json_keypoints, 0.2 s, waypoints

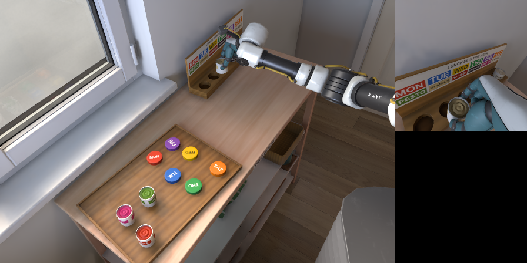R 503 -708 108, 45 7 -89, 16 -99 0, 24, tips 15 20 124, 15 71 125, 6 45 63, -10 43 56, -22 42 51. Base. Camera 380 315 848, 16 -66 -74, -99 -15 -8
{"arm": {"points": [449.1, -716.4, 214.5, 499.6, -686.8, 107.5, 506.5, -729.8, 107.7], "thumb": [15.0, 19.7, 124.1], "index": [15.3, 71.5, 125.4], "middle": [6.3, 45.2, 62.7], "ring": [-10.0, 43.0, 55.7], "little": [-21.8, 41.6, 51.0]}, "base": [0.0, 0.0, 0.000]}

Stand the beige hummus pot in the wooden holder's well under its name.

{"arm": {"points": [462.2, -724.8, 209.7, 513.8, -702.1, 102.8, 518.3, -730.1, 102.8], "thumb": [16.1, 32.7, 121.5], "index": [16.9, 58.1, 122.4], "middle": [6.3, 45.2, 62.6], "ring": [-10.3, 42.4, 55.8], "little": [-21.4, 41.5, 51.0]}, "base": [-0.3, -0.6, 0.000]}
